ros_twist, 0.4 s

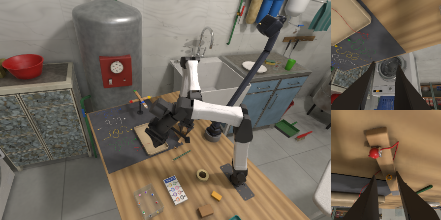R 170 -73 16, 46 24 -86, -59 80 -9, 33. L 417 67 186, 41 -30 -86, 65 76 5, 37. Camera 665 566 854, -37 -68 -64, -91 41 8

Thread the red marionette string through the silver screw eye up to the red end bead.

right_twist: {linear: {x: -0.005, y: 0.007, z: 0.092}, angular: {x: 0.10, y: -0.01, z: 0.08}}
right_gripper: {position: 0.036}
left_twist: {linear: {x: 0.000, y: 0.000, z: 0.000}, angular: {x: 0.00, y: 0.00, z: 0.00}}
left_gripper: {position: 0.037}
